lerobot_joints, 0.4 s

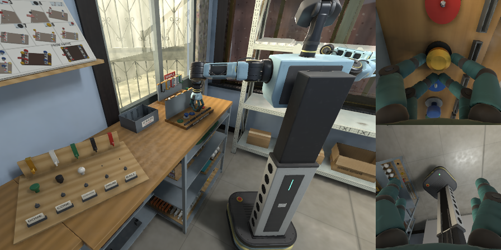R joints 121 84 -110 132 -81 96 1, 348 -300 271, 0 0 -100, -68 -73 0, 112, tips 19 -66 131, 19 66 131, -19 66 131, -19 -66 131. L joints 78 75 -104 83 -90 64 -115, 441 481 53, 0 0 -100, -56 -83 0, 34, tips 20 25 130, 19 -25 131, -19 -7 130, -19 8 131. Torso joints 828. Base. Camera -832 570 676, 85 -2 -52, -2 -100 0
{"right_j1.pos": 121.1, "right_j2.pos": 84.1, "right_j3.pos": -110.4, "right_j4.pos": 132.0, "right_j5.pos": -80.5, "right_j6.pos": 95.7, "right_j7.pos": 1.0, "right_grip.pos": 100, "right_thumb_x.pos": 18.6, "right_thumb_y.pos": -65.9, "right_thumb_z.pos": 131.1, "right_index_x.pos": 18.6, "right_index_y.pos": 65.8, "right_index_z.pos": 131.2, "right_middle_x.pos": -18.6, "right_middle_y.pos": 65.7, "right_middle_z.pos": 131.2, "right_ring_x.pos": -18.6, "right_ring_y.pos": -65.8, "right_ring_z.pos": 131.2, "left_j1.pos": 77.7, "left_j2.pos": 74.7, "left_j3.pos": -104.1, "left_j4.pos": 82.9, "left_j5.pos": -90.3, "left_j6.pos": 63.8, "left_j7.pos": -115.4, "left_grip.pos": 31, "left_thumb_x.pos": 19.6, "left_thumb_y.pos": 25.3, "left_thumb_z.pos": 130.5, "left_index_x.pos": 18.6, "left_index_y.pos": -25.3, "left_index_z.pos": 130.9, "left_middle_x.pos": -18.6, "left_middle_y.pos": -7.4, "left_middle_z.pos": 130.3, "left_ring_x.pos": -18.6, "left_ring_y.pos": 7.7, "left_ring_z.pos": 130.5, "t1.pos": 828.4, "forward.pos": 0.0, "left.pos": 0.0, "turn_left.pos": 0.0}

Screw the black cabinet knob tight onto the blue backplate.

{"right_j1.pos": 121.2, "right_j2.pos": 84.3, "right_j3.pos": -110.4, "right_j4.pos": 132.2, "right_j5.pos": -80.5, "right_j6.pos": 95.8, "right_j7.pos": 1.0, "right_grip.pos": 100, "right_thumb_x.pos": 18.6, "right_thumb_y.pos": -65.8, "right_thumb_z.pos": 131.2, "right_index_x.pos": 18.6, "right_index_y.pos": 65.7, "right_index_z.pos": 131.2, "right_middle_x.pos": -18.6, "right_middle_y.pos": 65.7, "right_middle_z.pos": 131.2, "right_ring_x.pos": -18.6, "right_ring_y.pos": -65.7, "right_ring_z.pos": 131.2, "left_j1.pos": 79.2, "left_j2.pos": 76.2, "left_j3.pos": -103.3, "left_j4.pos": 84.8, "left_j5.pos": -90.7, "left_j6.pos": 66.1, "left_j7.pos": -115.1, "left_grip.pos": 40, "left_thumb_x.pos": 18.7, "left_thumb_y.pos": 29.7, "left_thumb_z.pos": 130.5, "left_index_x.pos": 18.6, "left_index_y.pos": -29.3, "left_index_z.pos": 131.0, "left_middle_x.pos": -18.6, "left_middle_y.pos": -27.5, "left_middle_z.pos": 130.8, "left_ring_x.pos": -18.6, "left_ring_y.pos": 28.2, "left_ring_z.pos": 130.8, "t1.pos": 828.4, "forward.pos": -0.1, "left.pos": 0.0, "turn_left.pos": 0.0}
